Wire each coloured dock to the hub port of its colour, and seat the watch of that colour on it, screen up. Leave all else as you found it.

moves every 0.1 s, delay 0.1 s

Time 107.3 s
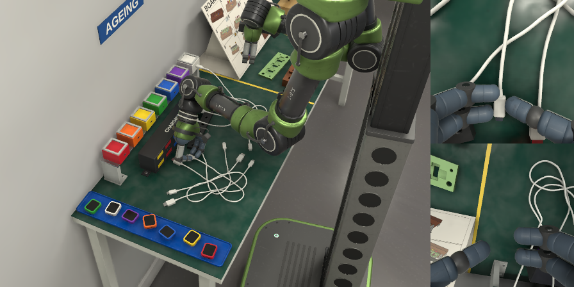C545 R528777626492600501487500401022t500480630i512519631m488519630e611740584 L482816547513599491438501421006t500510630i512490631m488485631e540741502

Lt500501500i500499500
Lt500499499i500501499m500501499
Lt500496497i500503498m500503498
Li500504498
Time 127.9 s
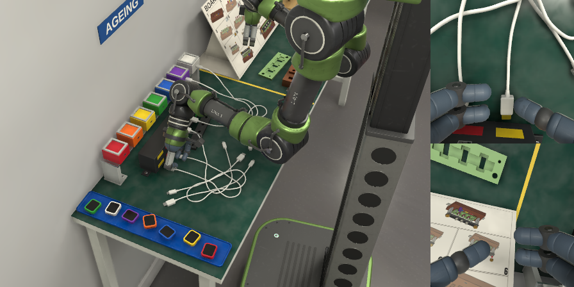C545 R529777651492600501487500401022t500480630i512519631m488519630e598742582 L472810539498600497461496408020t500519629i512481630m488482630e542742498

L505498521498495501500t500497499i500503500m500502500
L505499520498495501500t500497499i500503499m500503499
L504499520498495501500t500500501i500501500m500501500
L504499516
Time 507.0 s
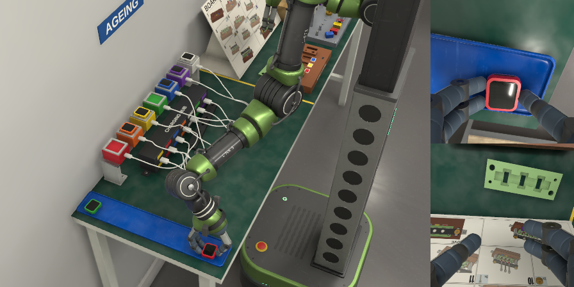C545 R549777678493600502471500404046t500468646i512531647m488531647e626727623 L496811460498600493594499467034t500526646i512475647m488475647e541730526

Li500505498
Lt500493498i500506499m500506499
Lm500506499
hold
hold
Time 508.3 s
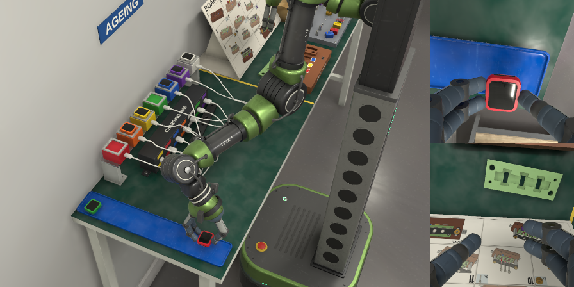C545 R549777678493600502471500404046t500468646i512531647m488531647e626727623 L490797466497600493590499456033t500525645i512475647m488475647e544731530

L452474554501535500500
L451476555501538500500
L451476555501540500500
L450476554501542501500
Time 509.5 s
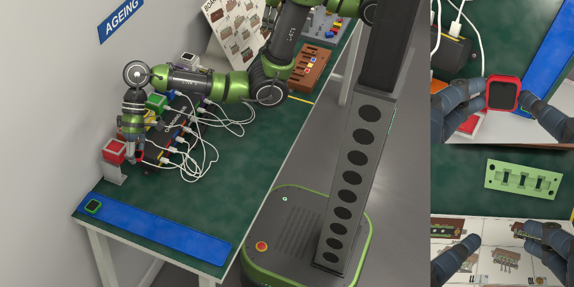C545 R549777678493600502471500404046t500468646i512531647m488531647e626727623 L440774520495600501478500402033t500525645i512475647m488475647e531729536

L464507532501517500500
L474513523501511501500
L485512513500506501500
hold
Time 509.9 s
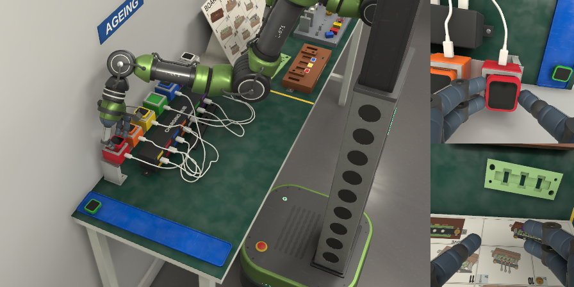C545 R549777678493600502471500404046t500468646i512531647m488531647e626726623 L428777531496600503459501409033t500525645i512475647m488475647e523726538

hold
hold
hold
hold
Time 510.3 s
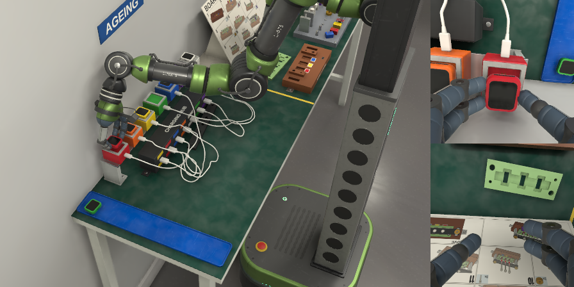C545 R549777678493600502471500404046t500468646i512531647m488531647e626726623 L427778531495600503458500409033t500525645i512475647m488475647e523726538

L501503500501500500500
L502505499
L502507499
L502507499
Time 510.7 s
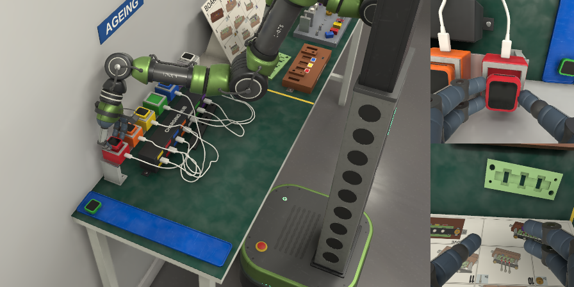C545 R549777678493600502471500404046t500468646i512531647m488531647e626726623 L427779531495600503458501409033t500525645i512475647m488475647e523726538

L501506500
L501504500t500495499i500505498m500504499
Lt500498500i500502500m500502500
Lt500501500i500499500m500499500
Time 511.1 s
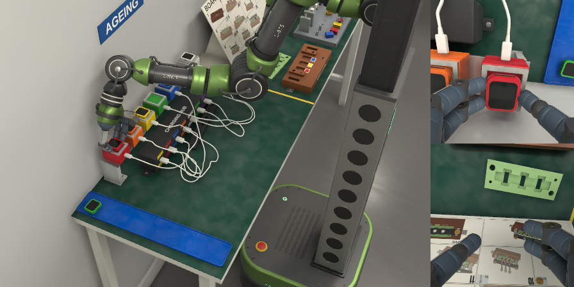C545 R550777678492600502471500404046t500468646i512531647m488531647e626726623 L427781531495600504458501409033t500526646i512476646m488475647e523726538

Lt500502500i500497501m500498500
Lt500503500i500496501m500496500
Lt500504500i500494501m500495500
Lt500505500i500492501m500495500
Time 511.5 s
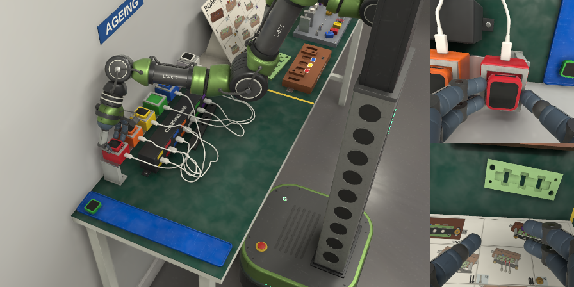C545 R549777678493600502471500404046t500468646i512531647m488531647e626727623 L427781531496600504458502409041t500530646i512473647m488471647e523726538

Lt500503500i500491501
Li500497500
hold
hold
Li500501500
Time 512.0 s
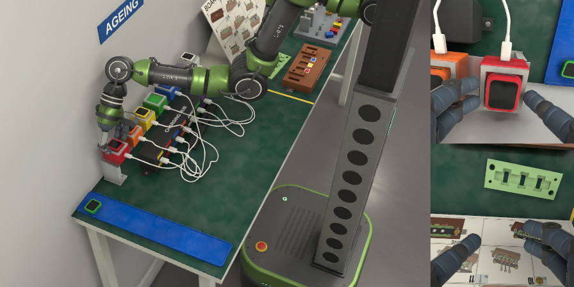C545 R549777678493600502471500404046t500468646i512531647m488531647e626726623 L427781531495600504458501409047t500532646i512468647m488469647e523726538

hold
hold
L506488497t500503500i500498500m500497500
L512479493
L520476481500501500500
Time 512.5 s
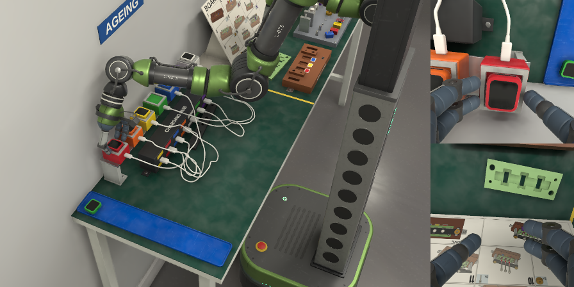C545 R549777678493600502471500404046t500468646i512531647m488531647e626726623 L427780531495600503458501409048t500533646i512468647m488468647e524727538

L521482468500502500500
L503495457500503500500
L479505450500503501500
L460513448500503501500
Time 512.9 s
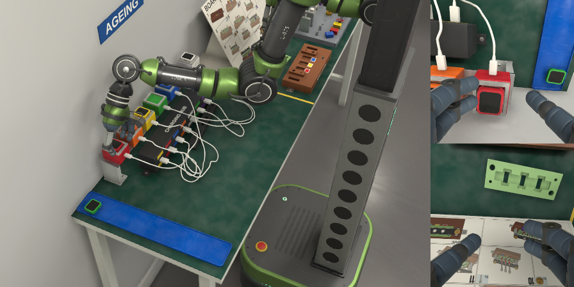C545 R550777678492600502471500404046t500468646i512531647m488531647e626726623 L431775520495600504456501410051t500535646i512467647m488466647e526727535

L452517448499504501500
L455526453499504501500
L462535460499504501500
L476544474
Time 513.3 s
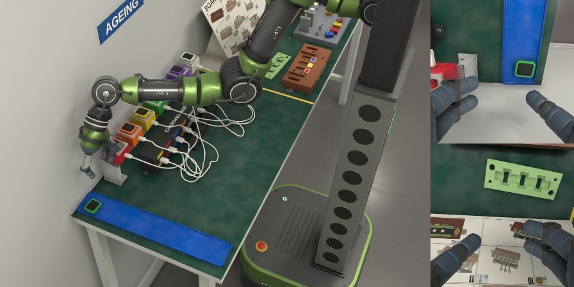C545 R549777678493600502471500404046t500468646i512531647m488531647e626727623 L416782504495600504452501412051t500535646i512467647m488466647e511721529

L488549486500502502500
L497548495500502502500
L500542499
L501527501
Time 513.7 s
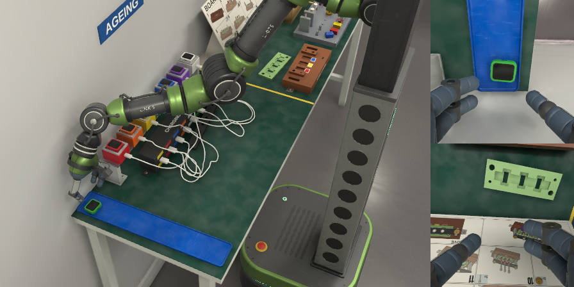C545 R549777678492600502471500404046t500468646i512531647m488531647e626726623 L411800498494600504449501414052t500535646i512467647m488466647e504717526

hold
hold
hold
hold
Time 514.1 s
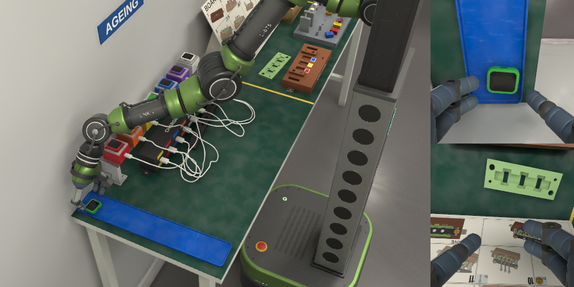C545 R549777678493600502471500404046t500468646i512531647m488531647e626726623 L411803499494600504449500414052t500535646i512467647m488466647e503717526

hold
hold
hold
L501498500
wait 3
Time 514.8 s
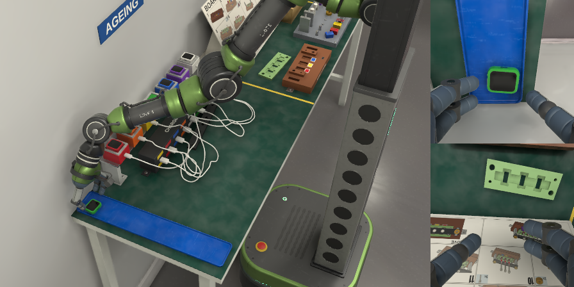C545 R549777678493600502471500404046t500468646i512531647m488531647e626726623 L411803499493600504449500414052t500535646i512467647m488466647e503717526

L501507501
L501515501499499500500
L501519501
L501517500
L501512500500499500500
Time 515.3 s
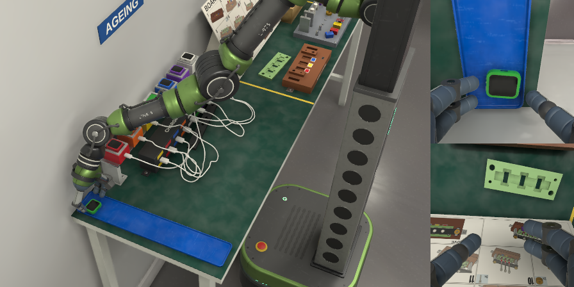C545 R549777678493600502471500404046t500468646i512531647m488531647e626726623 L411808499494600503450500413052t500535646i512467647m488466647e500714526

L502508500
hold
hold
hold
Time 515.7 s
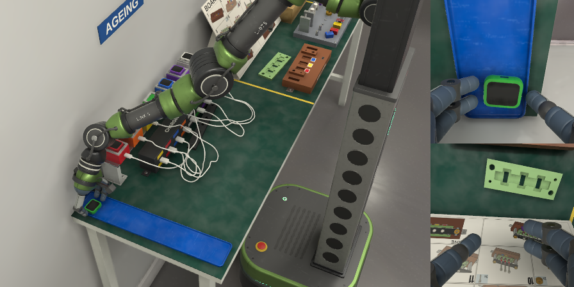C545 R549777678493600502471500404046t500468646i512531647m488531647e626726623 L411811499494600503451500413052t500535646i512467647m488466647e498713526

Lt500495500i500505500m500505500
Lm500506500
Lt500495500i500505500
Lt500494500i500506500m500506500
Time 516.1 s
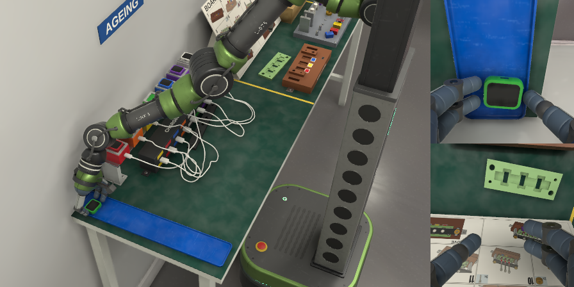C545 R549777678493600502471500404046t500468646i512531647m488531647e626726623 L411811499494600503451500413043t500531646i512471647m488471647e498713526

Lt500494500i500506500m500506500
Lt500499500i500502500m500506500
Lt500496499i500503499m500503499
Lt500493498i500505498m500505498
Lm500504498
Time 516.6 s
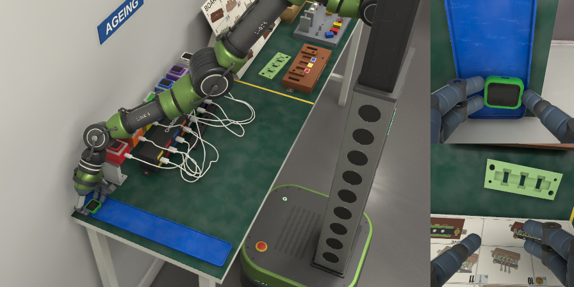C545 R549777678493600502471500404046t500468646i512531647m488531647e626726623 L411811499494600503451500413039t500529646i512473647m488473647e498713526

Lt500492498i500505499m500505499
hold
hold
L502496501
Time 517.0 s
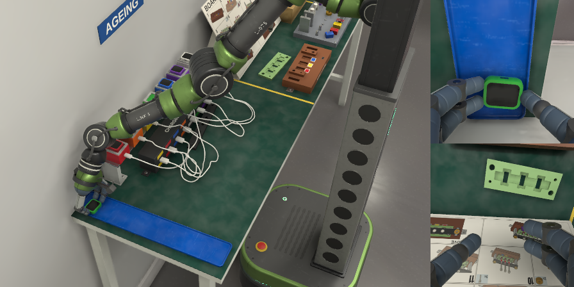C545 R549777678493600502471500404046t500468646i512531647m488531647e626726623 L411811499494600503451500413038t500528646i512473647m488473647e498713526

L504493500500501500500
L514491498500503500500
L524491494500507500500
L536494491500514500500
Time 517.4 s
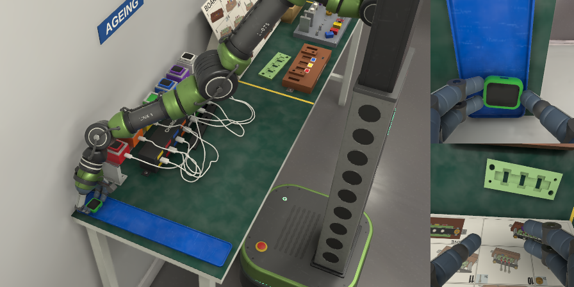C545 R549777678493600502471500404046t500468646i512531647m488531647e626726623 L416809497494600504447500415038t500528646i512473647m488473647e504717526

L540495488500521501500
L543497486500526501500
L541500486500526501500
L537504487500521500500
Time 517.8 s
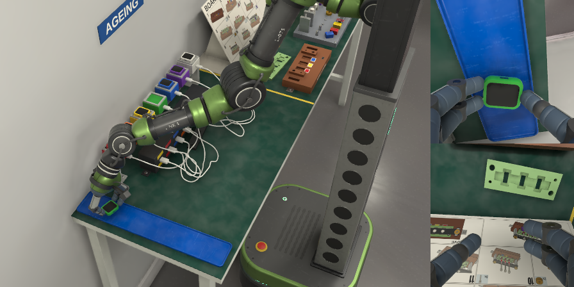C545 R549777678492600502471500404046t500468646i512531647m488531647e626726623 L428808494495600505428500431038t500528646i512473647m488473647e522726526

L530507489500514500500
L520507493500508500500
L511505496t500495499i500505499m500505499
L504503499t500498500i500502500m500502500
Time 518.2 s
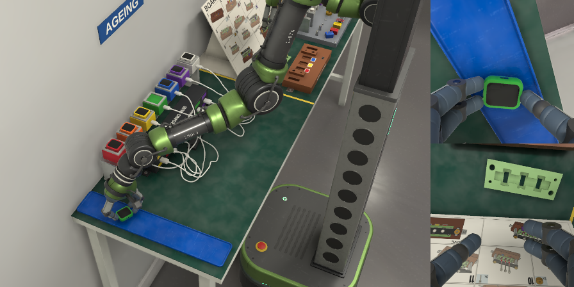C545 R549777678493600502471500404046t500468646i512531647m488531647e626727623 L435810491495600506419500441039t500528646i512473647m488473647e529728527

Lt500501500i500499500m500499500
Lt500502500i500498500m500498500
Lt500503500i500496500m500496500
Lt500504500i500495500m500495500
Lt500505500i500495500m500495500
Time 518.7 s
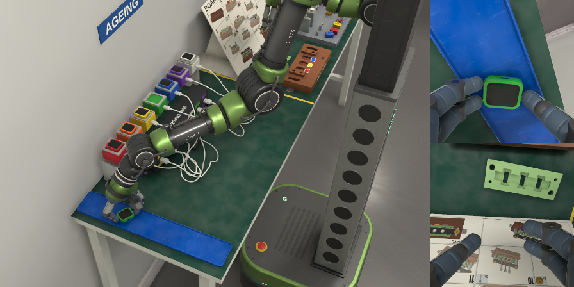C545 R549777678493600502471500404046t500468646i512531647m488531647e626727623 L436811491495600506419500441044t500531646i512470647m488470647e529728527

hold
Lm500497500
Lm500497499
hold
hold
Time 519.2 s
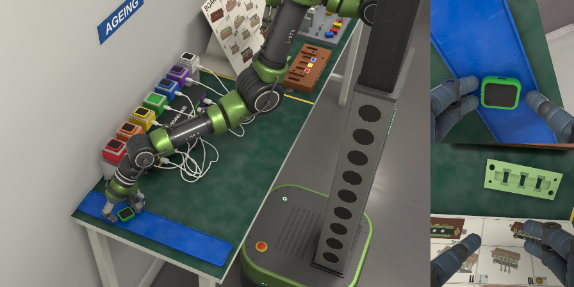C545 R549777678493600502471500404046t500468646i512531647m488531647e626727623 L435811491495600506419500441052t500535646i512466647m488466647e529728527

Lm500499500
Lm500501500
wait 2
L501492500
L501486500500498500500t500497500i500503500m500504500
L501485501500486500500t500496499i500503499m500502500
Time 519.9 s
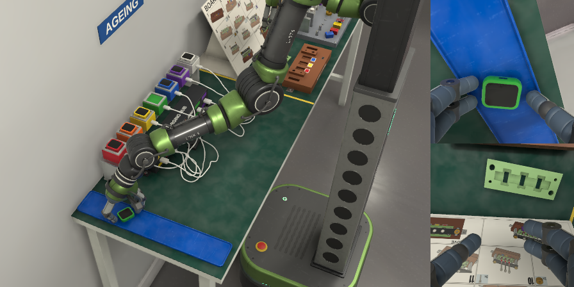C545 R549777678493600502471500404046t500468646i512531647m488531647e626727623 L435810491496600506419500441052t500535646i512466647m488466646e529728527

L502489501500472500500t500494499i500505499m500504500
L502493501500461500500t500498500i500501500m500501500
L501495500499456500500t500501500m500501500
L500496500499455500500
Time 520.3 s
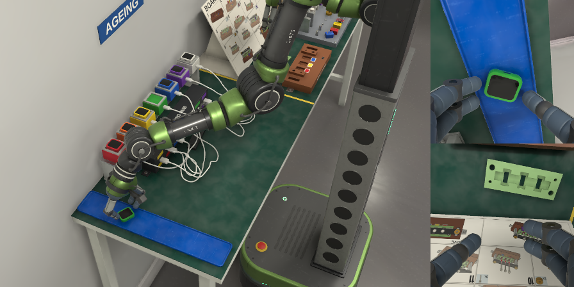C545 R549777678493600502471500404046t500468646i512531647m488531647e626727623 L436806491494600505447501415045t500531645i512469647m488469646e528728528

L500496500499454500500
L500497501499455500500
L501497501499455500500
L501498501500455500500
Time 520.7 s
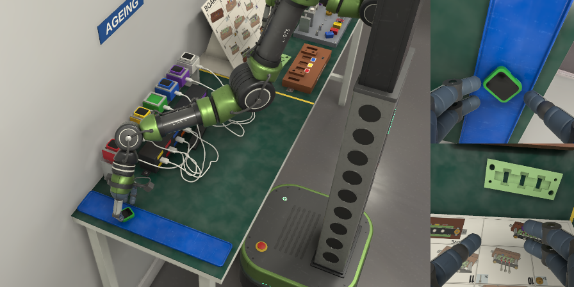C545 R549777678493600502471500404046t500468646i512531647m488531647e626727623 L436806491493600501489500401047t500532645i512469647m488469646e521725528

L501499501500455500500
L500500501500455500500
L500500501500457500500
L501499500499469500500
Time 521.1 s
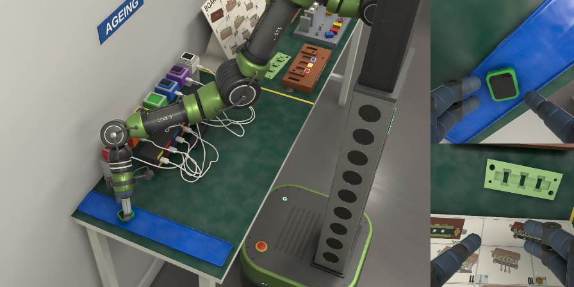C545 R549777678493600502471500404046t500468646i512531647m488531647e626726623 L436806491493600497546500411047t500532645i512469647m488469646e511721526

L501499500
hold
hold
hold
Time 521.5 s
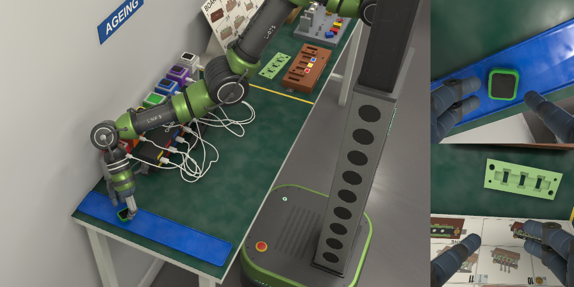C545 R549777678493600502471500404046t500468646i512531647m488531647e626726623 L436806491494600495558499419047t500532645i512469647m488469646e507719526

hold
L502502500501500500500
L502506500
L502510500
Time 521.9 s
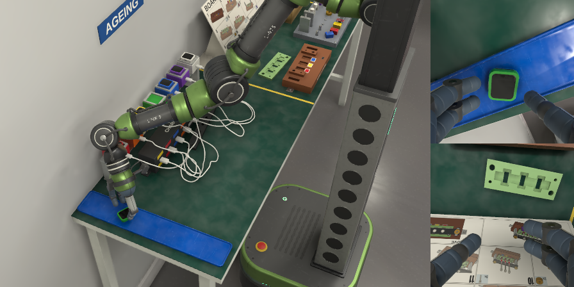C545 R549777678493600502471500404046t500468646i512531647m488531647e626726623 L436807491494600496558500419047t500532645i512469647m488469646e507719525

L501511500
L501510500
L501507500
L501504501
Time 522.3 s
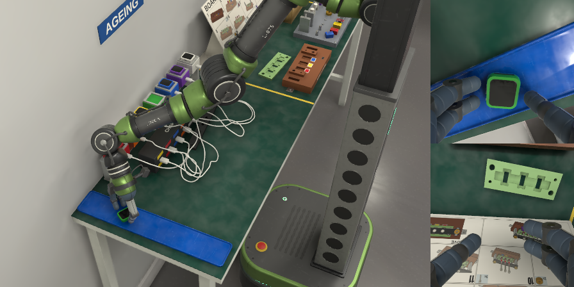C545 R549777678493600502471500404046t500468646i512531647m488531647e626726623 L436811491494600496558500419047t500532645i512469647m488469646e505717525

hold
L501500501
Lt500496500i500504500m500504500
Li500505500m500505500
Lt500496500i500505500
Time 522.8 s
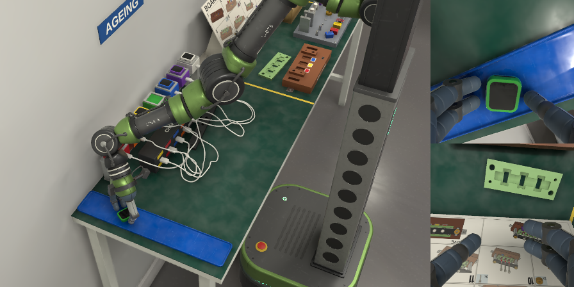C545 R549777678493600502471500404046t500468646i512531647m488531647e626726623 L436811491494600496558500419044t500531645i512470647m488470646e504717525

Lt500496500i500505500m500505500
Lt500496500i500505500m500505500
Lt500496500i500505500
Lt500501500i500501500m500501500
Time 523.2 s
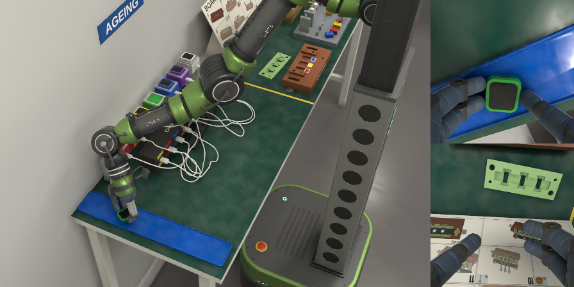C545 R549777678493600502471500404046t500468646i512531647m488531647e626726623 L436811491494600496558500419035t500528645i512476647m488475647e504717525

Lt500497499i500502499m500502499
Lt500494499i500504499m500503499
hold
Li500504499m500503499
Lt500495499i500505499m500504499
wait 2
L501495500
L502489501
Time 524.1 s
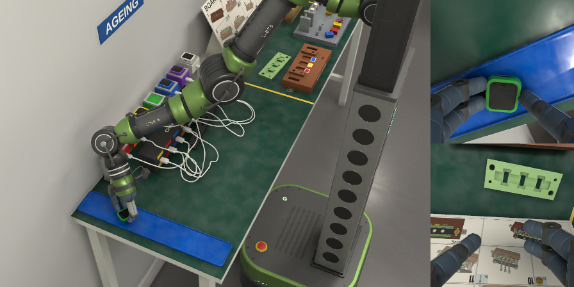C545 R549777678493600502471500404046t500468646i512531647m488531647e626726623 L436811491494600496558500419033t500526645i512476647m488476646e504717525

L502479501
L501468501
L501455500500504500500
L501444500500508500500
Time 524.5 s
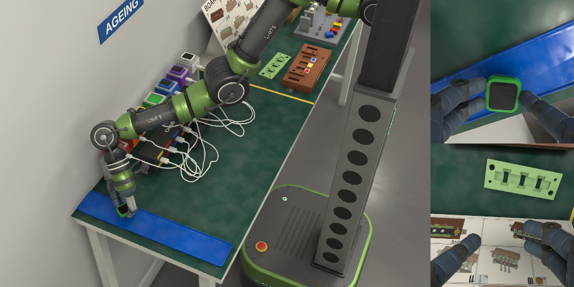C545 R549777678493600502471500404046t500468646i512531647m488531647e626726623 L436802491494600496558500418033t500526645i512476647m488476646e509720526

L502435501500512500500
L503432505500515500500
L507440520500517500500
L512453538500518500500
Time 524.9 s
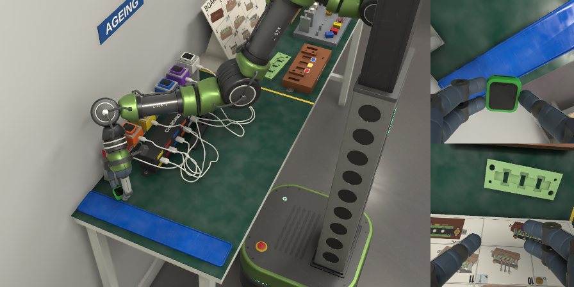C545 R549777678493600502471500404046t500468646i512531647m488531647e626726623 L436781493493600497544500410033t500526645i512476647m488476646e517724528

L516471554500520499500
L519485564500521499500
L520493569501522499500
L520497570501522500500
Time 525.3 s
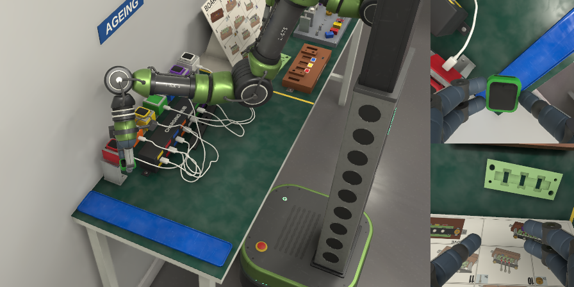C545 R549777678493600502471500404046t500468646i512531647m488531647e626727623 L441774513493600498522500402033t500526645i512476647m488476646e527728534

L520498570501522500500
L520498570500522500500
L520498570500522499500
L520498570501522499500
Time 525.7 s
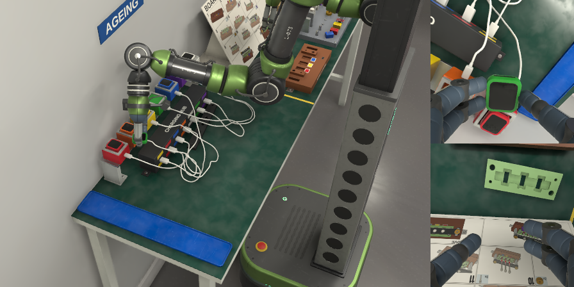C545 R549777678493600502471500404046t500468646i512531647m488531647e626726623 L448773536493600500497499400033t500526645i512476647m488476646e536730539

L520498570501521499500
L519498570501520500500
L514498569501518500500
L508499568501517500500
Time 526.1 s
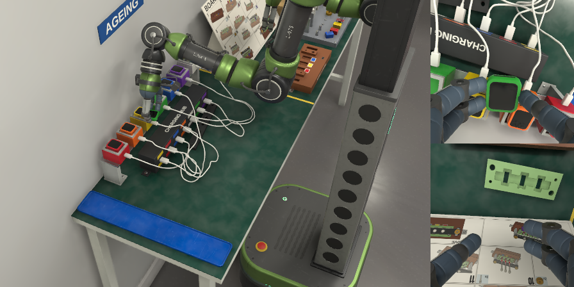C545 R549777678493600502471500404046t500468646i512531647m488531647e626727623 L454773560494600501474500404033t500526645i512476647m488476646e540730541

L501501563501515500500
L496504555501512500500
L494510543501508500500
L495514530500505500500
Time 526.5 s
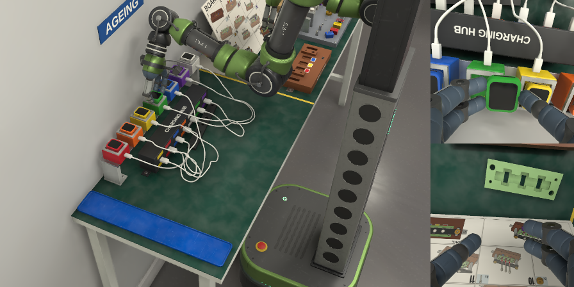C545 R549777678493600502471500404046t500468646i512531647m488531647e626727623 L453775580494600502459500409033t500526645i512476647m488476646e535729547

L497512517
L499507507
L500502502501501500500
hold
